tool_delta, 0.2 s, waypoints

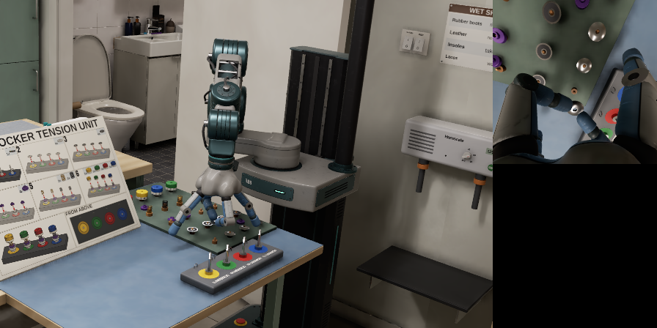R -17 670 1554, 0 100 0, 43 0 -90, 17, tips 0 -18 127, 109 0 149, 0 18 127, -110 0 149. Base. Camera 722, 3 31 95, 100 -9 0

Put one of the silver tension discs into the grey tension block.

R487527460501500504497t500501499i500500500m500498499r501500501 B500500500
